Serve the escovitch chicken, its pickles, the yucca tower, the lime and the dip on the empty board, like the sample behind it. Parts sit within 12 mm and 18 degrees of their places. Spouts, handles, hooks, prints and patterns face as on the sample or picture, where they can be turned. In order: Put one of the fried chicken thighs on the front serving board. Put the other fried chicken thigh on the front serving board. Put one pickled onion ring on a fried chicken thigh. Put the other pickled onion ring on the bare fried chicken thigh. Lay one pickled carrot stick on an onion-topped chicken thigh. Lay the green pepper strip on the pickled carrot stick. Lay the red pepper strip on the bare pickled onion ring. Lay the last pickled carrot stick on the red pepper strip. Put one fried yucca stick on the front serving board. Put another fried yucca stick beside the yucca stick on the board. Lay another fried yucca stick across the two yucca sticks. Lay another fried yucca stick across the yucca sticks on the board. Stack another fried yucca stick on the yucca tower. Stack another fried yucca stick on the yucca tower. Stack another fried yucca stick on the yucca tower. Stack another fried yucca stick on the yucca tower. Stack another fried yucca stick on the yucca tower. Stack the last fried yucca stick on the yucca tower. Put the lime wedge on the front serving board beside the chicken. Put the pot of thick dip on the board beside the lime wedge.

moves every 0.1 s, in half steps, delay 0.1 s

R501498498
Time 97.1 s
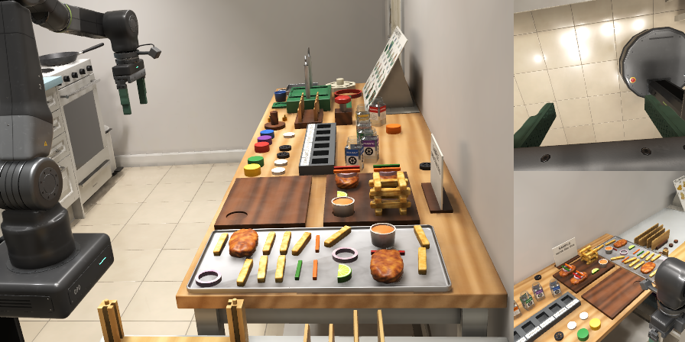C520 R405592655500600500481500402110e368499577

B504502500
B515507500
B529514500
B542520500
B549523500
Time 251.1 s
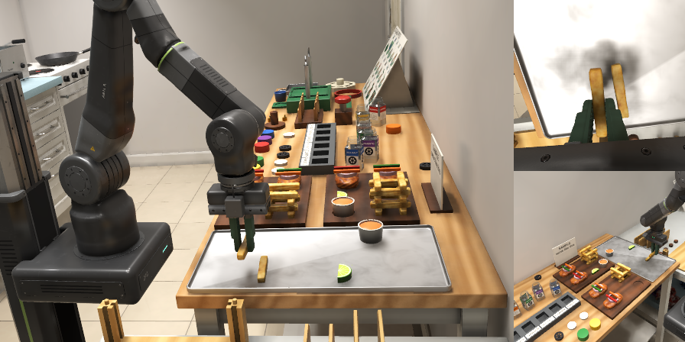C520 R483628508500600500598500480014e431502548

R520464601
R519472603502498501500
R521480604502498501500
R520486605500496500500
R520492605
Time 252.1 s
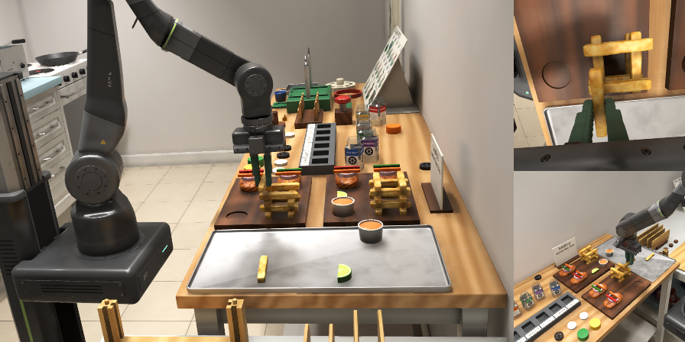C520 R494621561500600499599500486014e426500566

R506524521
R501518504
hold
hold
hold
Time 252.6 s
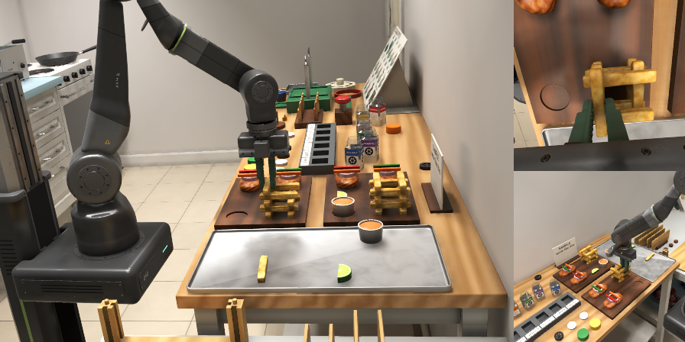C520 R495625566500600500599500486014e429501567

hold
hold
R499500497
hold
hold
hold
R498500499500500500509
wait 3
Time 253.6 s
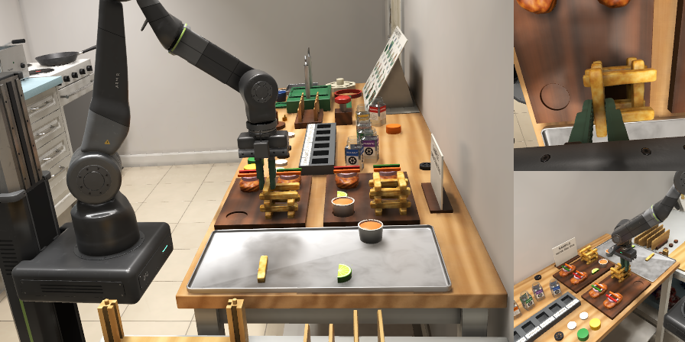C520 R495625565500600500599500486017e429501567

hold
hold
R498490499
R499472497
R499460479
R495458446500498500500
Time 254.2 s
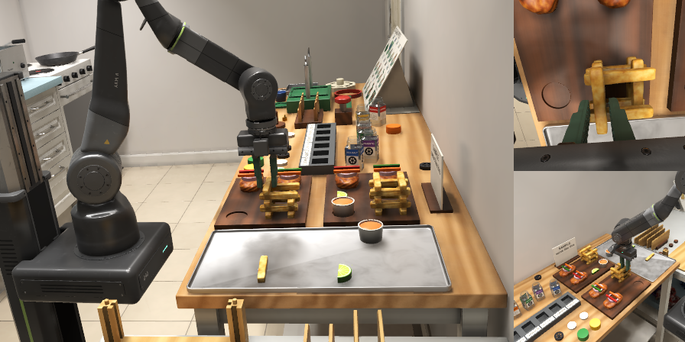C520 R495622565500600500599500486023e426500566

R492470415
R491484398500498500500
R492498390
R492506388498498499500
R492516388498498499500
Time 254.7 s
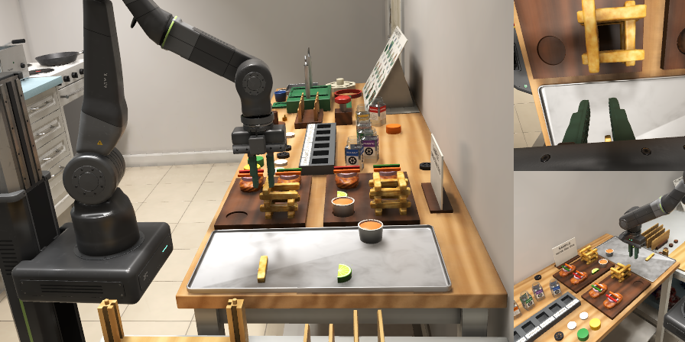C520 R493617540500600501599500488023e424500559

R492524390498498499500
R491532392498498499500
R492540396
R492550407498498499500
R494562420
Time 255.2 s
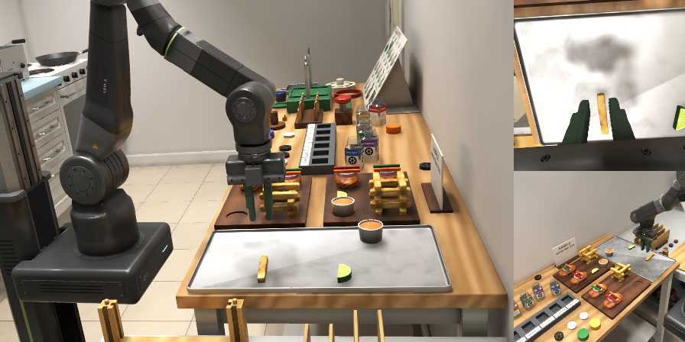C520 R491625512500600500599500489023e435504547

R495562444499498502500
R497550472499498502500
R498530493498498499500
R498512499
R497500501
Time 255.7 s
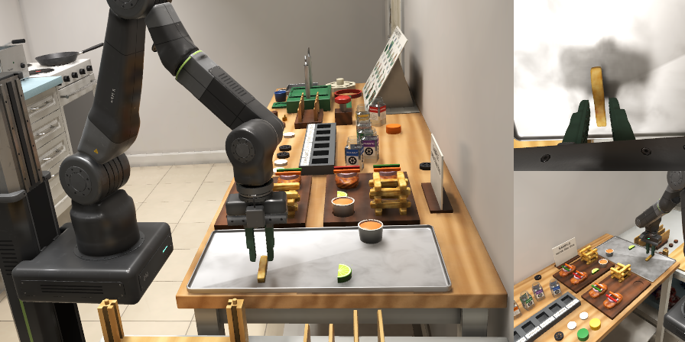C520 R490637502500600500600500491023e444508540

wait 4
R499498502
hold
hold
R497508503
R497520503
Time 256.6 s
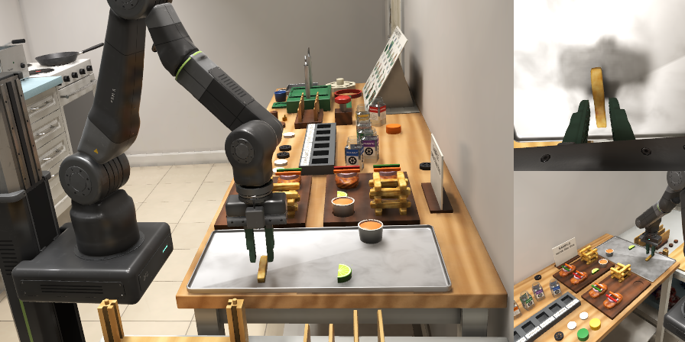C520 R490637502500600500600500491023e444509540

R499528502
R499526502
R497516501
hold
R497500501
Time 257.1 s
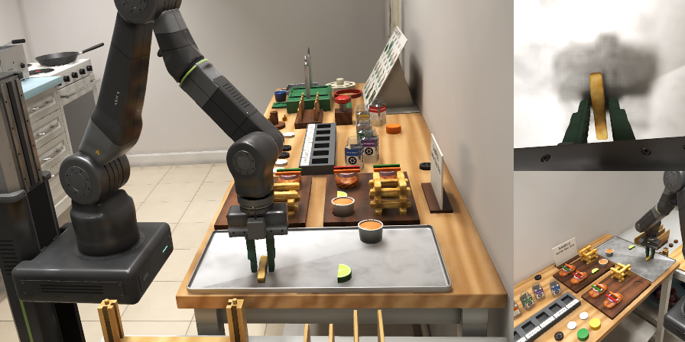C520 R490643502500600500600500491023e447511539

hold
R499498502500500500497
R500498500500500500496
hold
R497500501
hold
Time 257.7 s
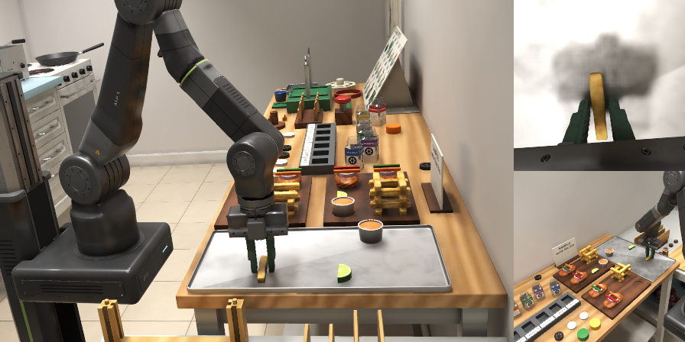C520 R490643502500600500600500491020e447511539

R497498501500500500497
hold
R497498501500500500497
hold
hold
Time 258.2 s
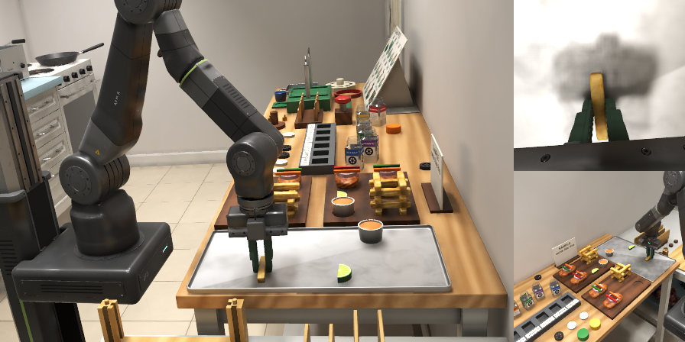C520 R490643502500600500600500491014e447511539

R500496500
R499484502
R500466506
R505444525
R512430546
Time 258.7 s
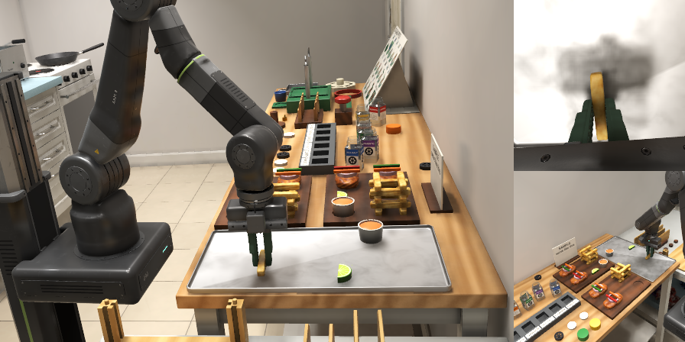C520 R490637504500600500600500491014e443508542

R518432569500502500500
R521446583
R525460590500502500500
R526468595
R527474597501502498500
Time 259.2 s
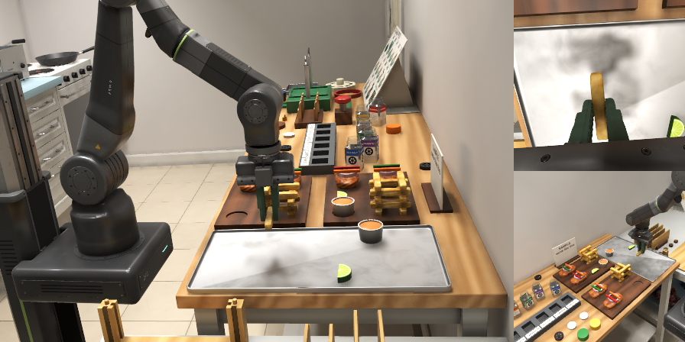C520 R497623526500600499599500490014e434503554

R527480599
R529486600502502501500
R529492600502504501500
R527498597
R525504592
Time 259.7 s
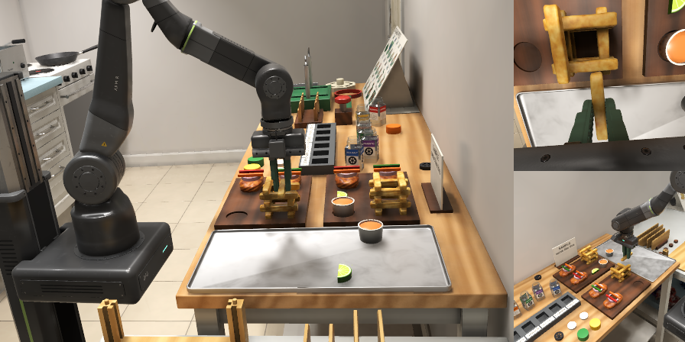C520 R504620552500600499599500487014e434502563

R521514576
R516522556501502498500
R507522530
R501518509
R498510499502500501500
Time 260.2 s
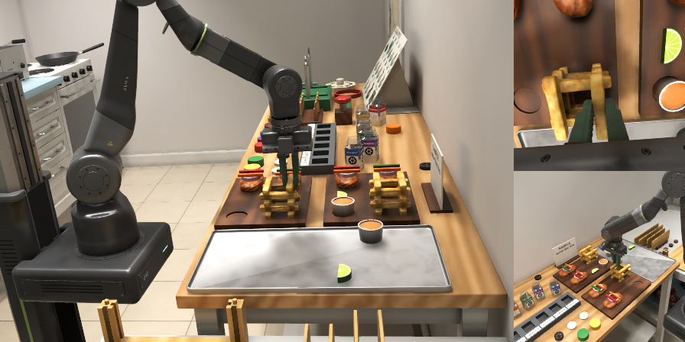C520 R508625565500600499599500486014e439505568

hold
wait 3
R498500499500500500519
hold
hold
hold
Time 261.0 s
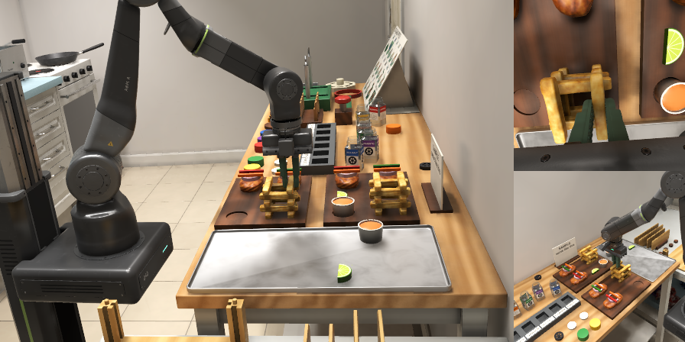C520 R508625565500600500599500486031e439505568

hold
hold
R498496499
R499482497
R501466492
R507460465
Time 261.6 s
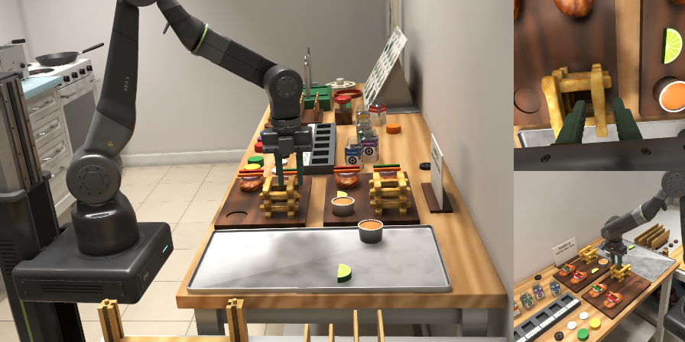C520 R508622564500600500599500486033e437504568

R517462434
R525474409500502500500
R527488397
R528500394500502500500
R529506392
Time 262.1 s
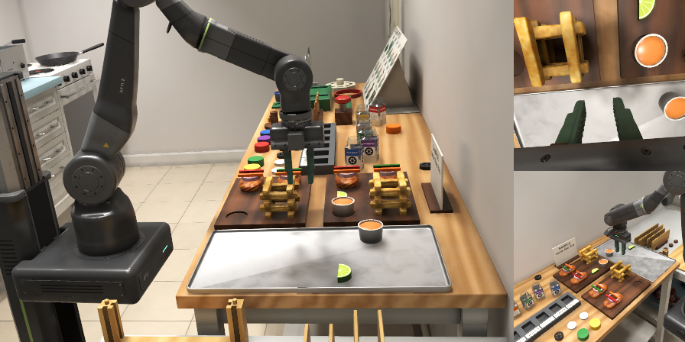C520 R515616541500600501599500485033e441505559

R529510392498502499500
R528514394498502499500
R528520395498502499500
R527526397
R527534399498502499500
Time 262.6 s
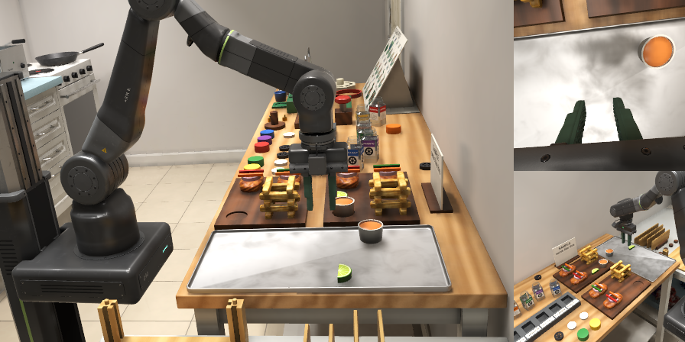C520 R523622513500600500599500484033e453512547

R525542405
R523554417
R518560432500502500500
R511552459
R503536484499502497500
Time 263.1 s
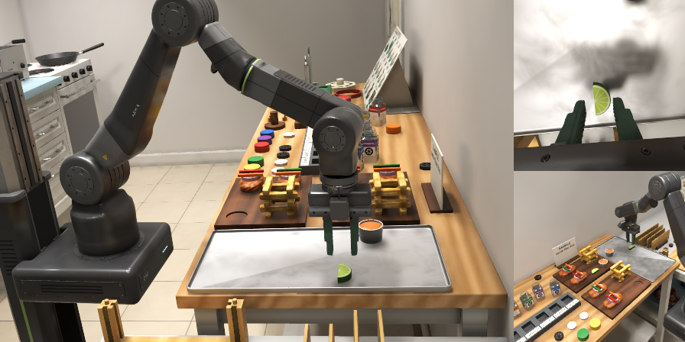C520 R529636492499600501598501482033e465524534

R499518497
hold
hold
hold
R499508504
R499518504500502500500
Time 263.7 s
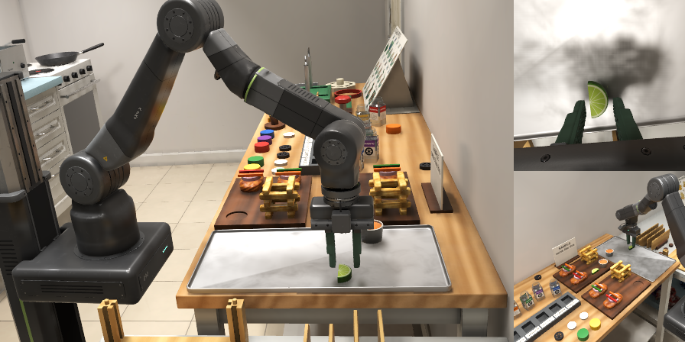C520 R529639492500600500598500482033e466525534

R499522502
R497522501
R497512501
hold
hold
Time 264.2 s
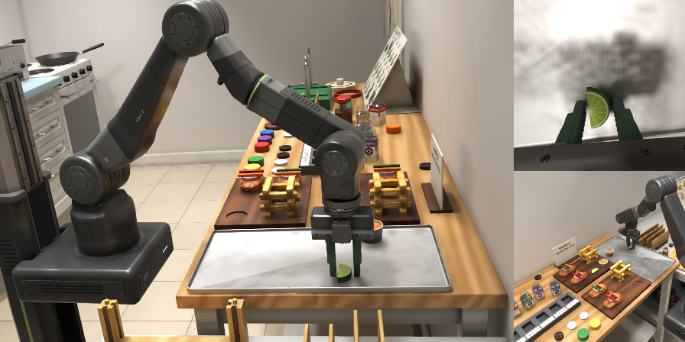C520 R529643492500600500598500481033e468527533

hold
R497500501500500500497
hold
hold
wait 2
R500498500500500500497
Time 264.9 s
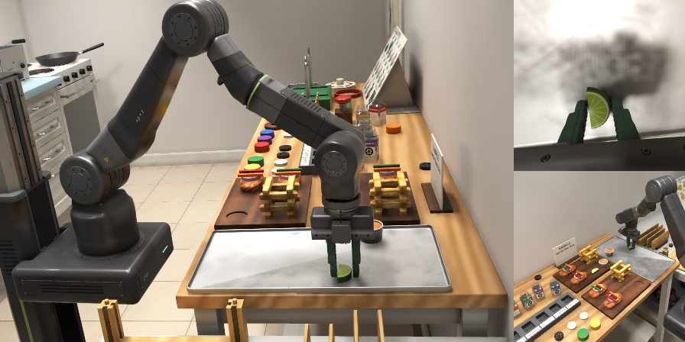C520 R529643492500600500598500481030e468527533

hold
R497498501500500500497
hold
hold
R499490502
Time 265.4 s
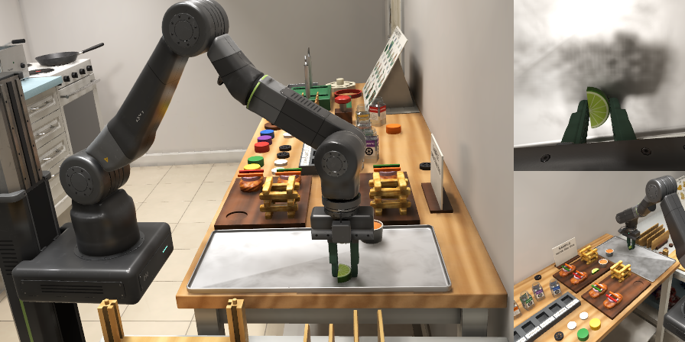C520 R529643492500600500598500481024e468527533

R499472504
R491450516
R478430535
R464424558
R457432574
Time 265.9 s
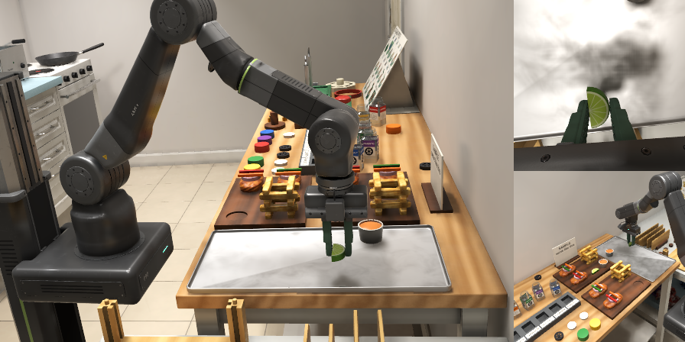C520 R525630499500600500598500481024e459518539

R454444584500498500500
R451454587
R447462590
R447468592500498500500
R447472592
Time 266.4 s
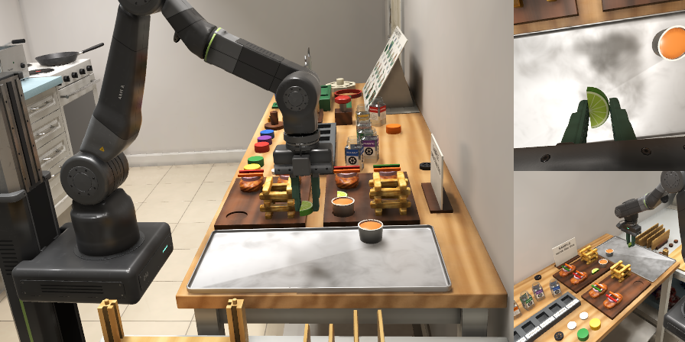C520 R512618522501600499598499482024e442506552

R446476594
R446482596501498503500
R444488595
R444494593502498501500
R444500593
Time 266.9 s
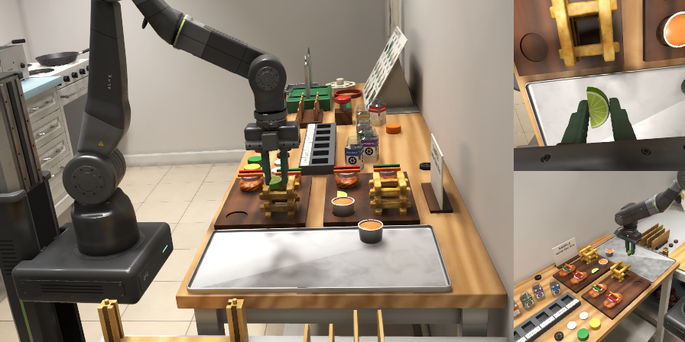C520 R497614548500600499599500484024e425500562

R446506596
R446514596500498500500
R449526593
R450538589502498501500
R455554580
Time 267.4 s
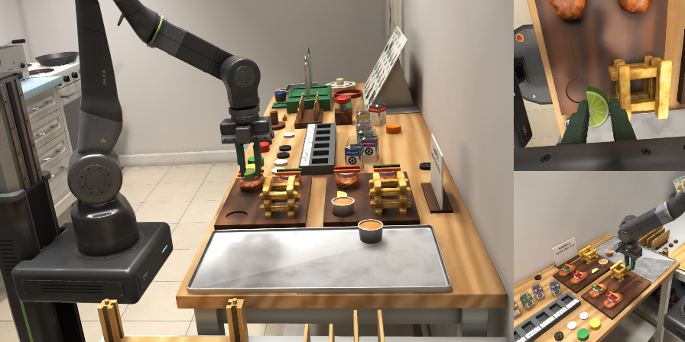C520 R483619573500600499599500485024e415498567

R461570567
R474576548502498501500
R487574527
R494560513
R497540503
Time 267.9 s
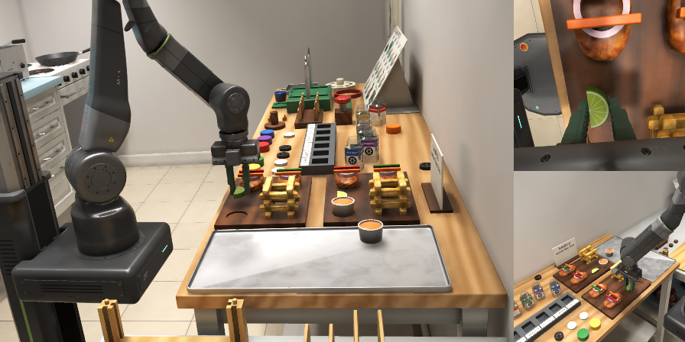C520 R477638584500600500599500486024e427501576

R498520499
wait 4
R501500498
hold
hold
R499500497
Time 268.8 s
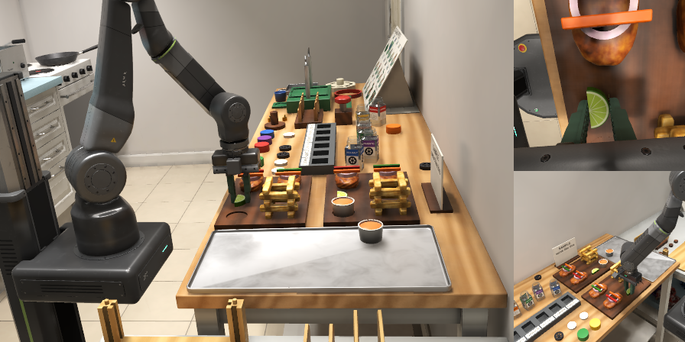C520 R477640584500600500599500486024e430502577

hold
hold
R500500500500500500537
hold
hold
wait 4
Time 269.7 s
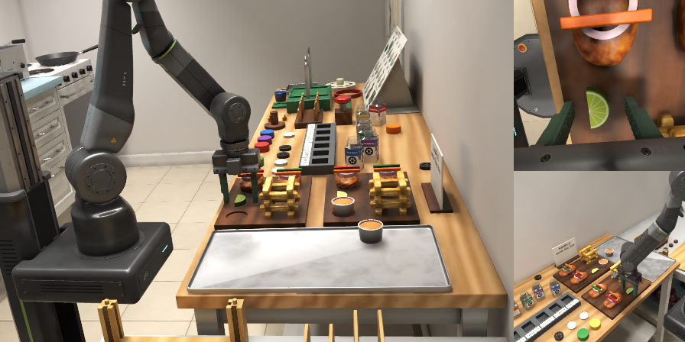C520 R477640584500600500599500486061e430502577

hold
R499490497
R499472497
R504444495
R512414489
R525402476
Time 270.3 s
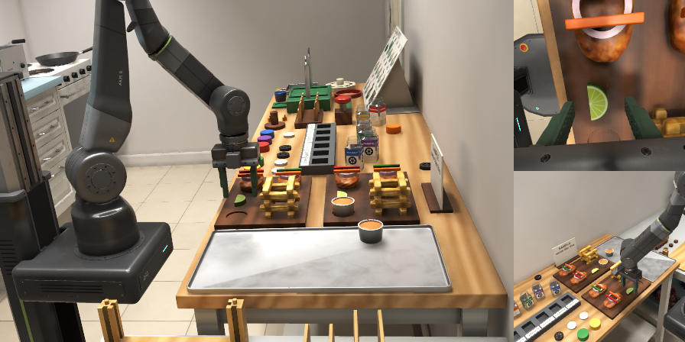C520 R478632583500600500599500486061e420499572

R541406463500502500500
R558422452
R572442441
R582462434
R586478429498502499500
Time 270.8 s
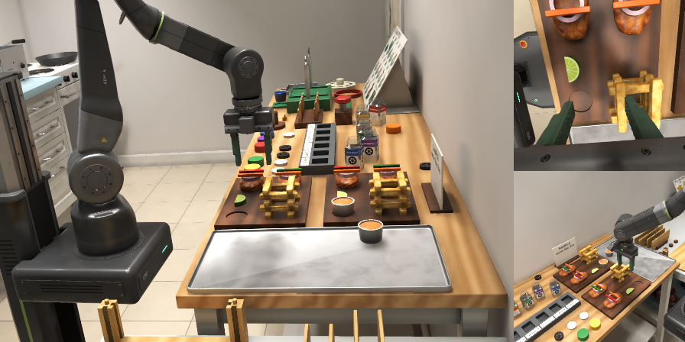C520 R492611572500600500599500485061e419498566

R587490427
R586502429500502500500
R588512430500502500500
R588518430
R584526430
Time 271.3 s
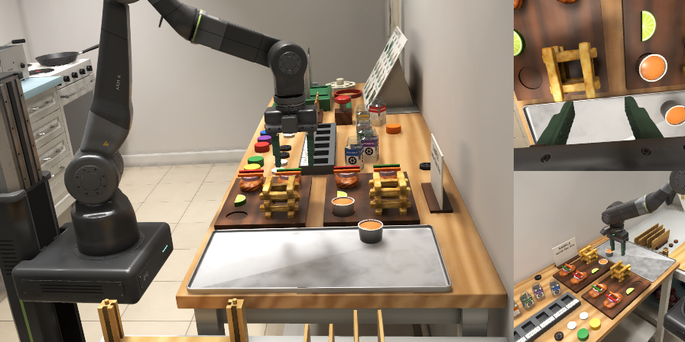C520 R516611552499600501599501484061e440505563

R581532432499502497500
R581538434
R580544436
R574552440500502500500
R564558445
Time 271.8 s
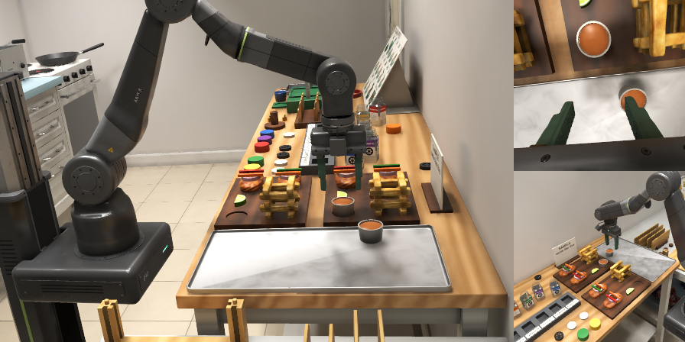C520 R538621534500600500598500483061e463518555

R547554460
R526542479499502497500
R509526492
R501510498
hold
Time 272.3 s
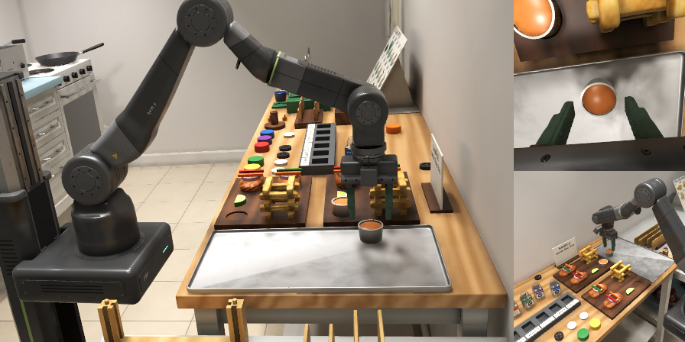C520 R547633527500600500598500481061e472526552

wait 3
R497498501
hold
R497498501
hold
hold
R497508501
R497518501
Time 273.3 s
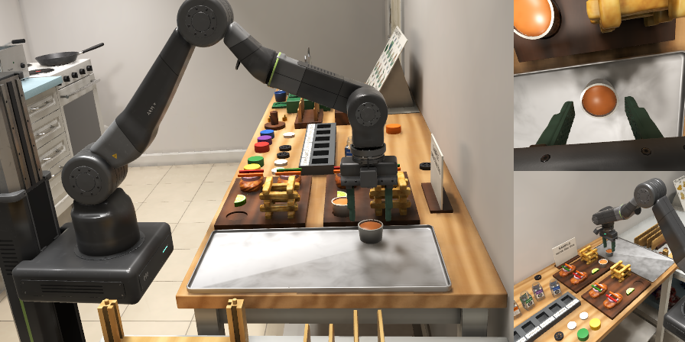C520 R547633527500600500598500481061e472526552

R498526499
R500524500
R498520499
R497516501
hold
